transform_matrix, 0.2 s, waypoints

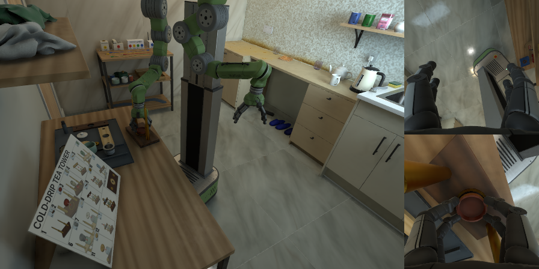R 326 -76 50, 0 0 -100, -67 74 0, 43, tips 18 -29 147, 18 30 146, -18 30 146, -18 -30 146. L 53 464 237, 0 0 -100, 67 -74 0, 126, tips 18 74 147, 18 -74 147, -18 -74 147, -18 74 147. Base. Camera 963 864 791, -65 -50 -57, -64 77 7
right matrix: -0.738 -0.674 0.004 0.326 -0.675 0.738 -0.002 -0.076 -0.002 -0.004 -1.000 0.050; gripper: 0.043; thumb: 0.018 -0.029 0.147; index: 0.018 0.030 0.146; middle: -0.018 0.030 0.146; ring: -0.018 -0.030 0.146
left matrix: 0.739 0.673 -0.001 0.053 0.673 -0.739 -0.001 0.464 -0.001 0.001 -1.000 0.237; gripper: 0.126; thumb: 0.018 0.074 0.147; index: 0.018 -0.074 0.147; middle: -0.018 -0.074 0.147; ring: -0.018 0.074 0.147
base: 0.000 0.000 0.000

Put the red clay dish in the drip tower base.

right matrix: -0.738 -0.674 0.010 0.326 -0.674 0.738 -0.008 -0.076 -0.001 -0.013 -1.000 0.047; gripper: 0.029; thumb: 0.019 -0.018 0.144; index: 0.019 0.014 0.142; middle: -0.017 0.014 0.142; ring: -0.017 -0.014 0.142
left matrix: 0.745 0.668 -0.004 0.052 0.668 -0.745 0.004 0.464 0.000 -0.005 -1.000 0.237
